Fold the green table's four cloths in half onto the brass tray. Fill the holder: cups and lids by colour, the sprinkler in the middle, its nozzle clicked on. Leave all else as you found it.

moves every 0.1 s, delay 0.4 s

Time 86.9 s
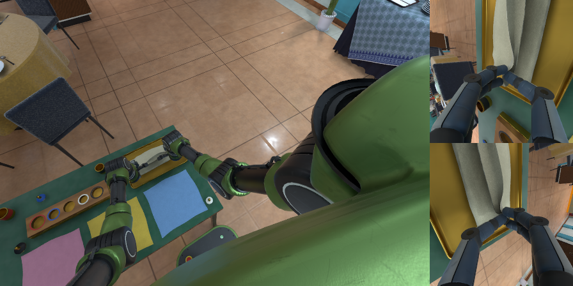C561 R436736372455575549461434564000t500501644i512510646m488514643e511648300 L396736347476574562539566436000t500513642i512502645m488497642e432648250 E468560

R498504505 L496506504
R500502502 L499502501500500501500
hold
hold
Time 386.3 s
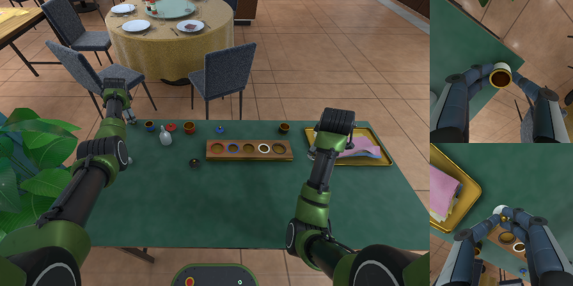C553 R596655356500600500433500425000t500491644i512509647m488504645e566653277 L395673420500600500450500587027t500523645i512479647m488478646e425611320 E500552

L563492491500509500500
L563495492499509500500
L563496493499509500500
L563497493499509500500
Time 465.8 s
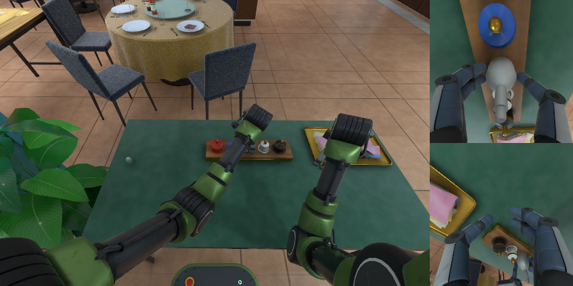C553 R598650344500600500433500426028t500477645i512522646m488522647e566654273 L537668376500600500517500599053t500536645i512465647m488465646e484635292 E500552

L499488498
L499476498
L496461498
L490454498500498500500
L474459497500497500500
L458469495500495500500
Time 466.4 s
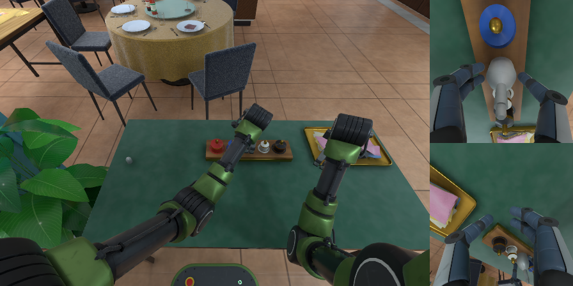C553 R598650344500600500433500426028t500477645i512522646m488522647e566654273 L537666376500600500517500599057t500538645i512463647m488463646e484635292 E500552

L446483493500494500500
L440491493500492500500
L439497493500491501500
L439499493500490501500
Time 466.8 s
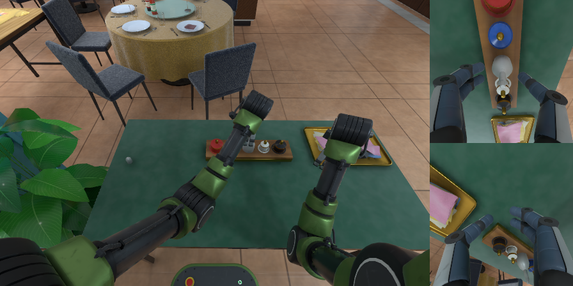C553 R598650344500600500433500426028t500477645i512522646m488522647e566654273 L532653375500600500515500599057t500538645i512463647m488463646e484633294 E500552

L439500493500489501500
L439501494500489500500
L439502494500489500500
L439502494500489500500
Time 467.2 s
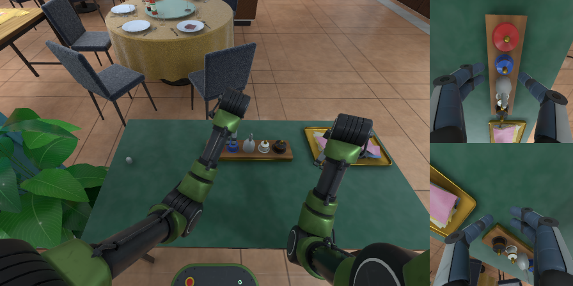C553 R598650344500600500433500426028t500477645i512522646m488522647e566654273 L513650373500600501506499600057t500538645i512463647m488463646e476639292 E500552

L439503494499489501500
L439503494499489501500
L439503494500489501500
L439503493500489500500
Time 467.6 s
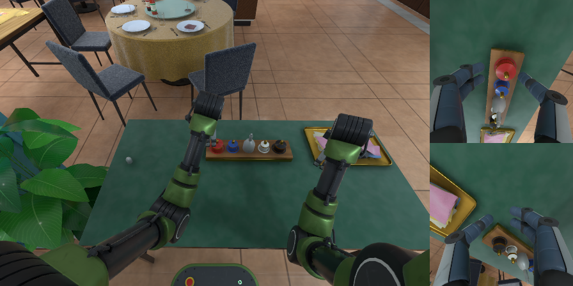C553 R598650344500600500433500426028t500477645i512522646m488522647e566654273 L493650372501600501493499600057t500538645i512463647m488463646e467644289 E500552

L439503493500489500500
L439504493500489500500
L439505493500490501500
L440507493500490501500
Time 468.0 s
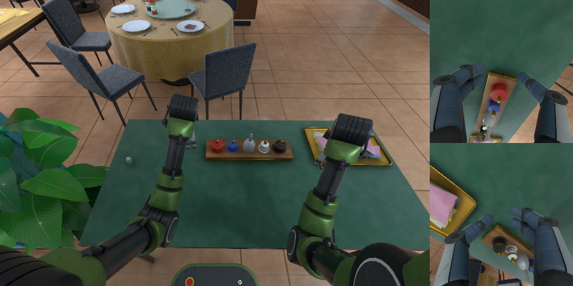C553 R598650344500600500433500426028t500477645i512522646m488522647e566654273 L472651370500600501480499598057t500538645i512463647m488463646e458648286 E500552

L440508493500490501500
L440509493500490500500
L440511493500490500500
L441512493500490500500
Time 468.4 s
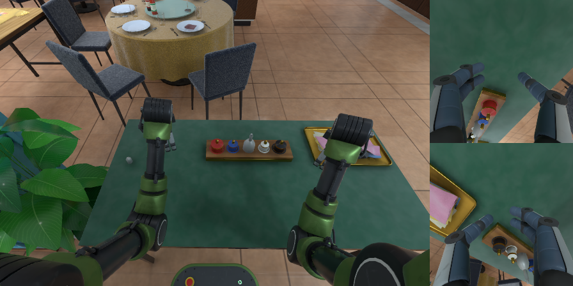C553 R598650344500600500433500426028t500477645i512522646m488522647e566654273 L452653368500600500468500595057t500538645i512463647m488463646e451650283 E500552

L442514493500490501500
L443516494500490501500
L448520494500492501500
L455522495500493500500
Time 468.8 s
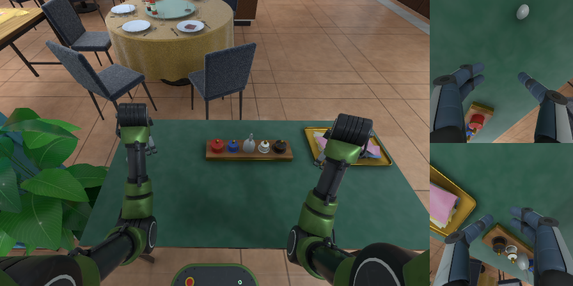C553 R598649344500600500433500426028t500477645i512522646m488522647e566654273 L432656366500600500457500590057t500538645i512463647m488463646e444652280 E500552

L466520496500495500500
L476515498
L487508498
L495503499501499501500
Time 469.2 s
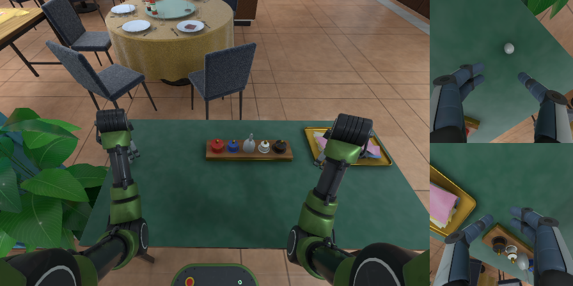C553 R598649344500600500433500426028t500477645i512522646m488522647e566654273 L413662364500600500448500585057t500538645i512463647m488463646e438653278 E500552

hold
L500499499
hold
hold
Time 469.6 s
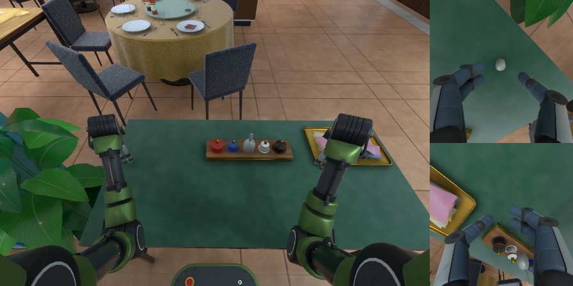C553 R598649344500600500433500426028t500477645i512522646m488522647e566654273 L405667363500600500445500583057t500538645i512463647m488463646e436653276 E500552

L500503499t500492500i500508500m500508500
L500506499t500488500i500512500m500512500
L500510499t500488500i500512500m500512500
L500513499t500499500i500501500m500501500
L500515499499500500500t500495499i500504499m500504499
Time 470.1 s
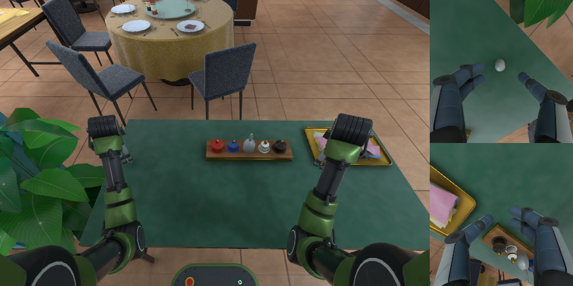C553 R598649344500600500433500426028t500477645i512522646m488522647e566654273 L405667363500600501444499583057t500538645i512463647m488463646e436653275 E500552

L500515499t500499500i500501500m500501500
L500514499t500494499i500506499m500505499
L500513499t500491498i500508499m500507499
L500510499t500501500i500500501m500500501
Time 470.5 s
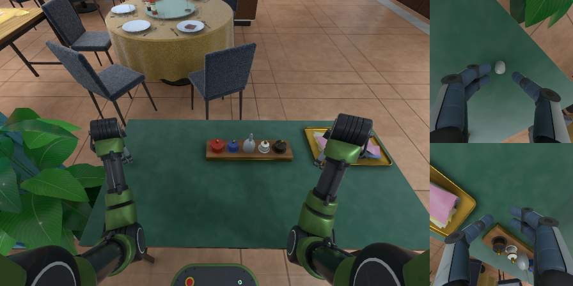C553 R598649344500600500433500426028t500477645i512522646m488522647e566654273 L405671363500600500444499583037t500528645i512473647m488473646e436654274 E500552

L500508499t500497500i500503500m500503500
L500506499t500503502i500499501m500499501
Lt500501501
hold
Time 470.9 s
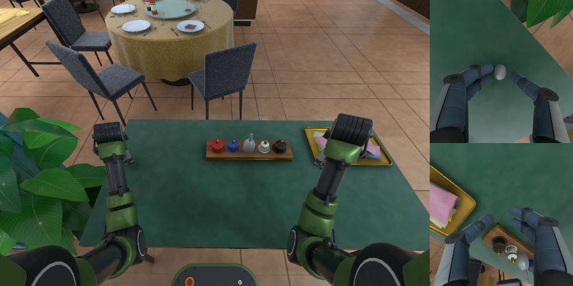C553 R598649344500600500433500426028t500477645i512522646m488522647e566654273 L405676363500600500444500583024t500520644i512479646m488478646e436654272 E500552

L500500499
hold
hold
hold
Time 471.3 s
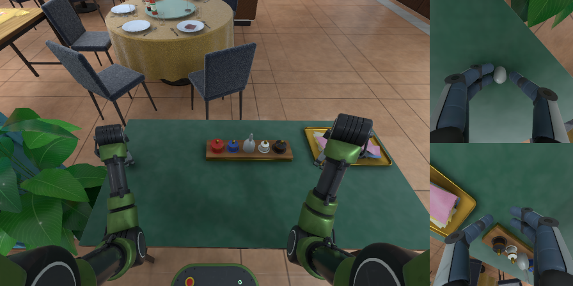C553 R598649344500600500433500426028t500477645i512522646m488522647e566654273 L405678363500600500444500583027t500523645i512479647m488478647e437655272 E500552

Lt500496500i500505500m500504500
Lt500495500m500505500
Li500506500m500505500
Lt500495500i500506500m500505500
Lt500495500i500506500m500505500
Lt500495500i500506500m500505500
Lt500499500i500501500m500501500
Lt500494497i500505497m500505497
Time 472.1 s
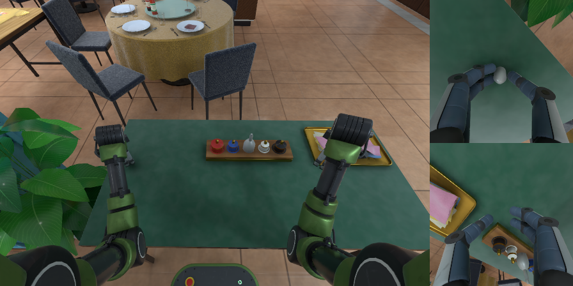C553 R598649344500600500433500426028t500477645i512522646m488522647e566654273 L405678363500600500444500583019t500519645i512483647m488482647e437655271 E500552

Lt500488494i500509495m500510495
Lt500484493i500512495m500513495
hold
hold
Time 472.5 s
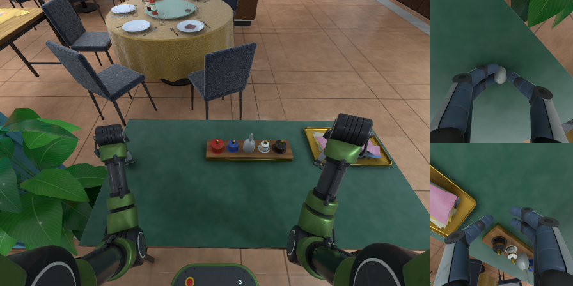C553 R598649344500600500433500426028t500477645i512522646m488522647e566654273 L405678363500600500444500583014t500516646i512487648m488484647e437655271 E500552

Lm500513495
hold
L501499499
hold
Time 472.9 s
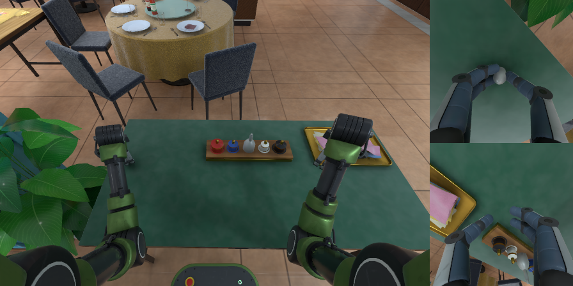C553 R598649344500600500433500426028t500477645i512522646m488522647e566654273 L405678363500600500444500583011t500514644i512488646m488484646e437655271 E500552

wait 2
L500489499
L501477499
L508463500500503500500
L518457501500505500500
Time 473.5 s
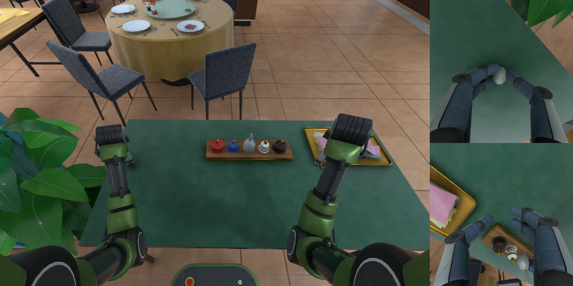C553 R598649344500600500433500426028t500477645i512522646m488522647e566654273 L405678363500600500444500583011t500514644i512489646m488484646e437655271 E500552

L532458503500506500500
L543463504500507499500
L550469504500507499500
L553473504500508499500
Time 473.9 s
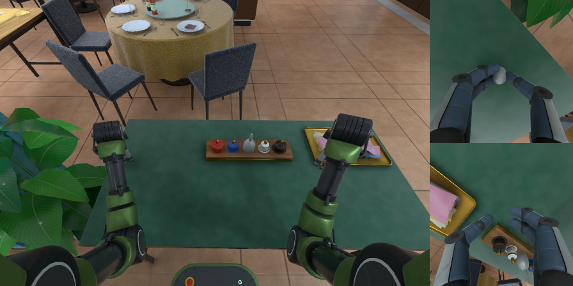C553 R598649344500600500433500426028t500477645i512522646m488522647e566654273 L406672363500600500445500583011t500514644i512489646m488484646e436654273 E500552

L554475504500509500500
L554476505500509500500
L555477505499510499500
L556479504499510499500
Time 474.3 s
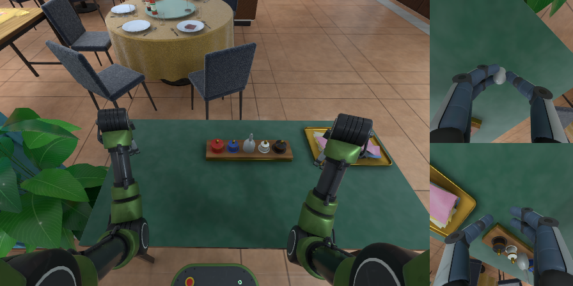C553 R598649344500600500433500426028t500477645i512522646m488522647e566654273 L419659364500600500451500587010t500514644i512489646m488484646e439652279 E500552

L556481504499510499500
L556483504499509499500
L557484504499509499500
L557485504500509499500
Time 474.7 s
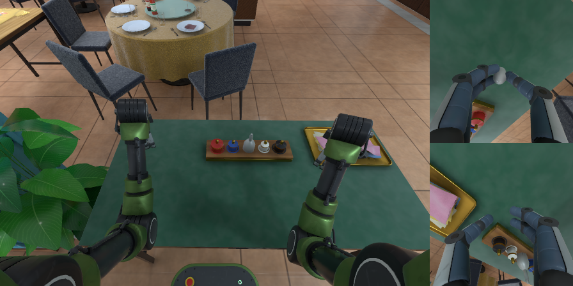C553 R598649344500600500433500426028t500477645i512522646m488522647e566654273 L437651366500600500461500592010t500514644i512489646m488484646e445650283 E500552

L558487504500510499500
L558489504500510499500
L558491504500510499500
L558491504500510498500
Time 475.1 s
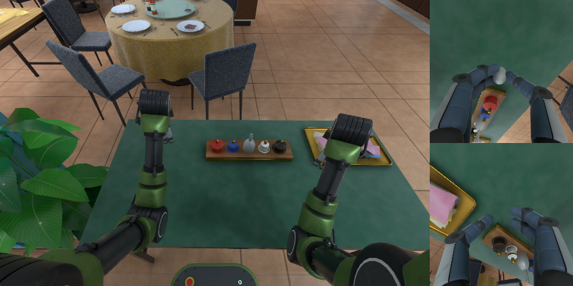C553 R598649344500600500433500426028t500477645i512522646m488522647e566654273 L456645368500600499471501596010t500514644i512489646m488484646e452647288 E500552

L558492504500510498500
L558492504499509498500
L558494504499509498500
L558494504500509498500
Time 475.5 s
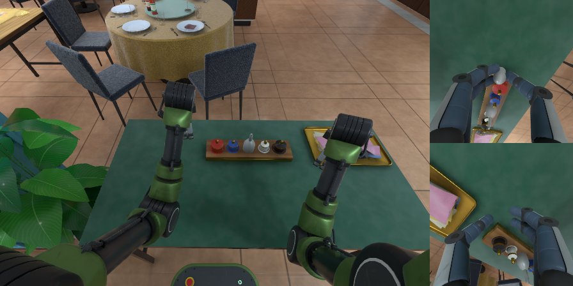C553 R598650344500600500433500426028t500477645i512522646m488522647e566654273 L476642370500600498483502598010t500514644i512489646m488484646e460644292 E500552

L558495504500510498500t500487494i500510496m500514494
L558496504500510498500
L559497505500510498500
L558499505500510498500
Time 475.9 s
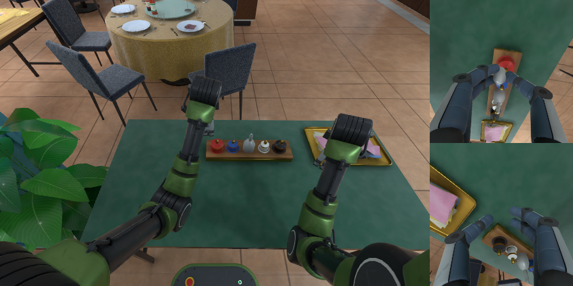C553 R598650344500600500433500426028t500477645i512522646m488522647e566654273 L496639372502600497494503600010t500514644i512489646m488484646e469639296 E500552

L554500505500509498500
L548502504500508499500
L538501503501507499500
L527501502501505499500
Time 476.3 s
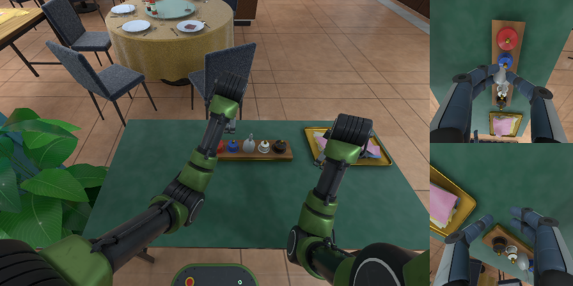C553 R598650344500600500433500426028t500477645i512522646m488522647e566654273 L516638374503600496505504600010t500514644i512489646m488485646e478633298 E500552

L514500501
hold
hold
hold
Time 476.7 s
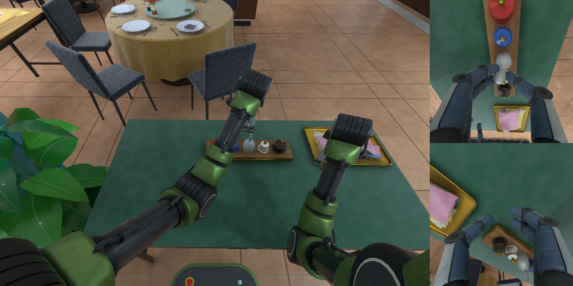C553 R598650344500600500433500426028t500477645i512522646m488522647e566654272 L533639376503600496515504599010t500514644i512489646m488485646e486627300 E500552

hold
hold
hold
L498499499
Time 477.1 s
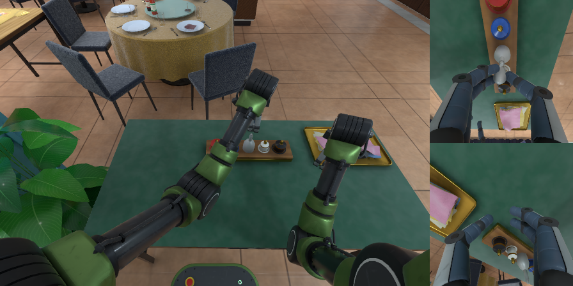C553 R598650344500600500433500426028t500477645i512522646m488522647e566654272 L537639376504600496517503598010t500514644i512489646m488485646e488626300 E500552

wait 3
L499500499
L499502499
L498504499
L498505499
L498506500
L499506500
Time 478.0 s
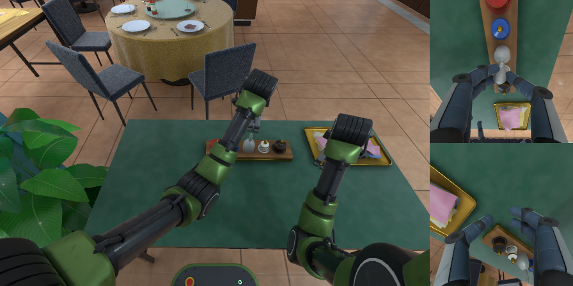C553 R598650344500600500433500426028t500477645i512522646m488522647e566654273 L537639376504600496517503598010t500514644i512489646m488485646e487626300 E500552

L499507499
L499506499
L499506499
L499506499
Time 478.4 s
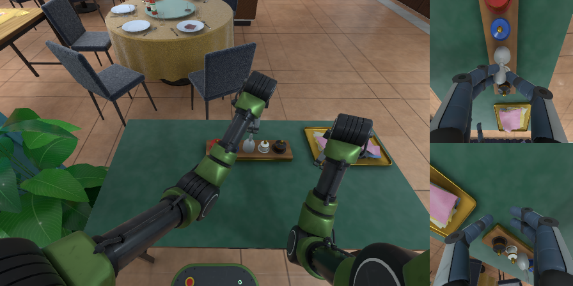C553 R598650344500600500433500426028t500477645i512522646m488522647e566654273 L536641376504600496517503598010t500514644i512489646m488485646e487627300 E500552

L499507499
L499506499
L499505499
L499504499
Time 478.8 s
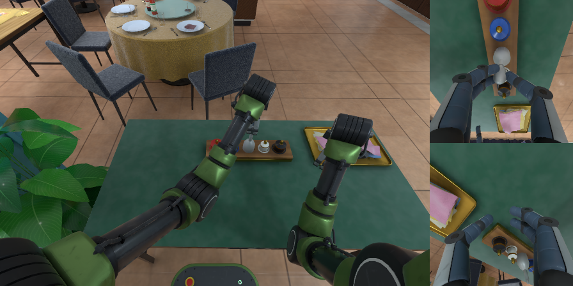C553 R598650344500600500433500426028t500477645i512522646m488522647e566654273 L536643377504600496517503598010t500514644i512489646m488485646e486627299 E500552

L499504499
L499503499
L499503499
L499504499
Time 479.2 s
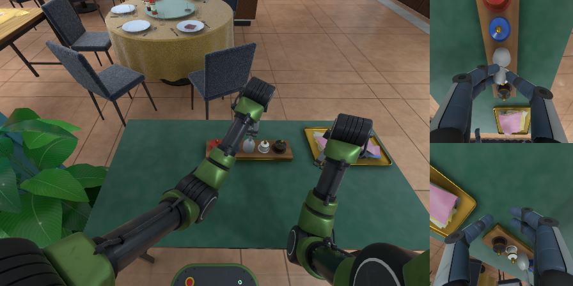C553 R598650344500600500433500426028t500477645i512522646m488522647e566654273 L536646377504600496517503598010t500514644i512489646m488485646e486628298 E500552

L499504499
L499499499
hold
hold
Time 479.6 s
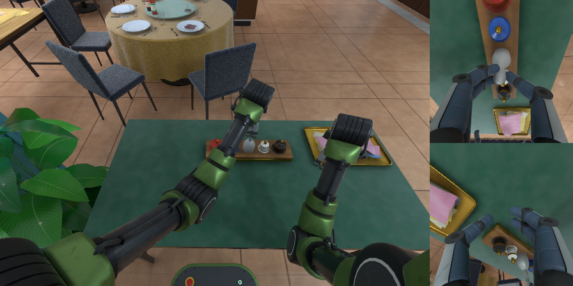C553 R598650344500600500433500426028t500477645i512522646m488522647e566654273 L536647377504600496517503598010t500514644i512489646m488485646e486629298 E500552

hold
hold
hold
L499500499t500485494i500511495m500516493
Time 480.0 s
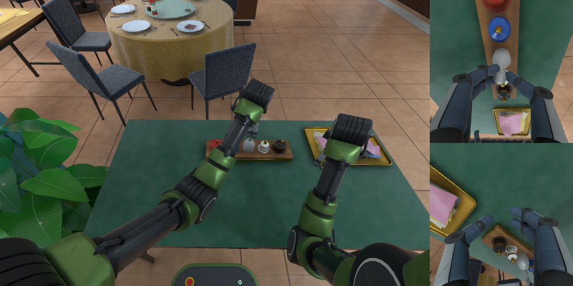C553 R598650344500600500433500426028t500477645i512522646m488522647e566654273 L536647377504600496517503598010t500514644i512489646m488485646e486629298 E500552

L499502499t500483493i500513495m500518493
L499505499
L499507499
L499507499
L499507499
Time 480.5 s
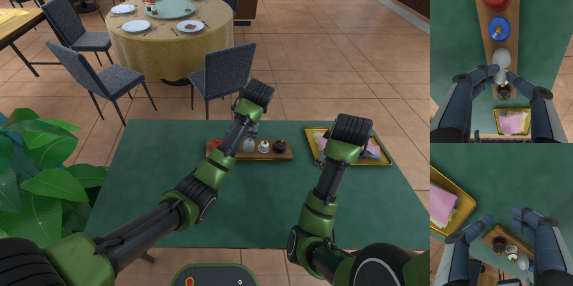C553 R598650344500600500433500426028t500477645i512522646m488522647e566654273 L536647377504600496517503598010t500514644i512489646m488485646e486629298 E500552

L499507499
L499507498
L499508498
hold
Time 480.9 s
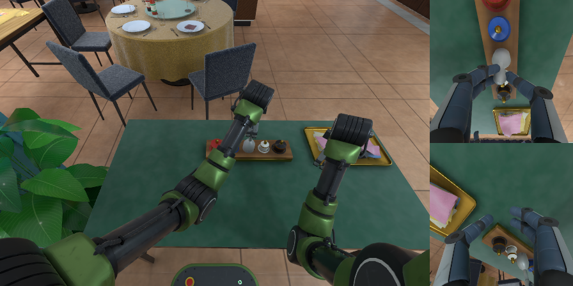C553 R598650344500600500433500426028t500477645i512522646m488522647e566655273 L537648377504600496517503598010t500514644i512489646m488485646e486629298 E500552

L499505499
L499506499
L499507499
L499508499
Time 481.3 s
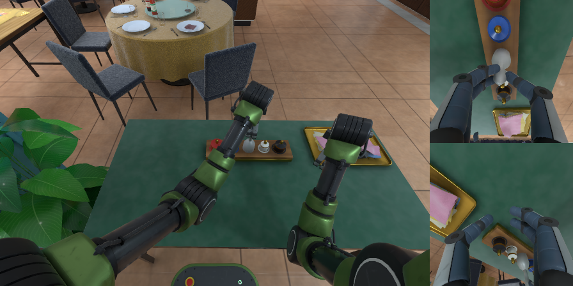C553 R598650344500600500433500426028t500477645i512522646m488522647e566655273 L537649377504600496517503598010t500514644i512489646m488485646e486629298 E500552

hold
hold
L498509498
hold
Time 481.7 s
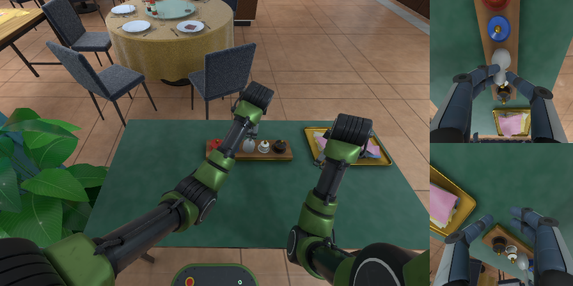C553 R598649344500600500433500426028t500477645i512522646m488522647e566655273 L537649377504600497517503598010t500514644i512489646m488485646e486629298 E500552

hold
Lm500519492
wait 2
L499507499
L499505499
L499504499
L499503498
L499501498
L499500498
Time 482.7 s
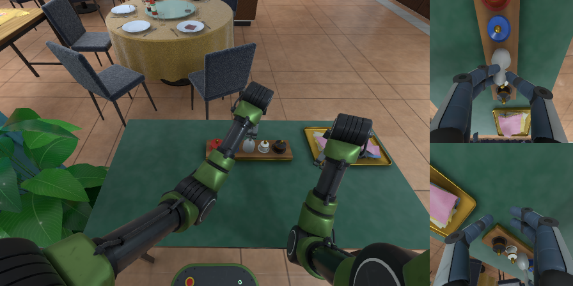C553 R598650344500600500433500426028t500477645i512522646m488522647e566655273 L537649377504600497517502598009t500514644i512490646m488485646e486629298 E500552

L499499499
L499498499
hold
hold
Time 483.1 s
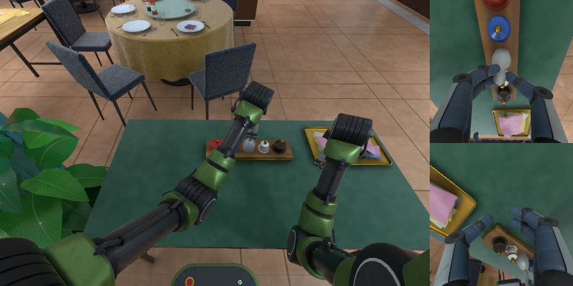C553 R598650344500600500433500426028t500477645i512522646m488522647e566654273 L537649377504600496517503598010t500514644i512490646m488485646e486629298 E500552

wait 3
L499498499
L499497499
L499496499
L499495499
hold
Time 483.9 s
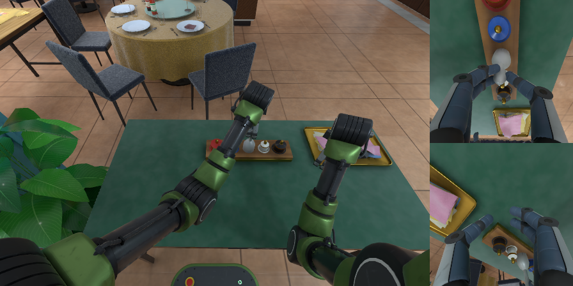C553 R598649344500600500433500426028t500477645i512522646m488522647e566654273 L536649377504600496517503598010t500514644i512490646m488485646e486629298 E500552

hold
hold
hold
hold
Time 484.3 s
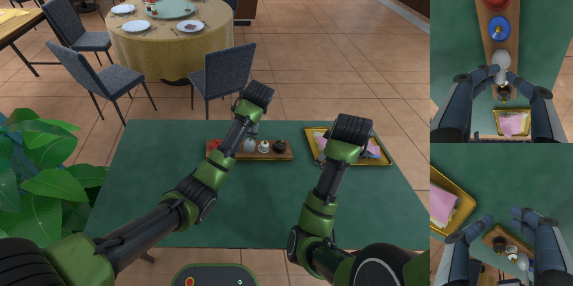C553 R598650344500600500433500426028t500477645i512522646m488522647e566654272 L536648377504600496517503598010t500514644i512490646m488485646e486629298 E500552

L499500499
L499501499
L499502499
hold
L499501498
hold
L499500499
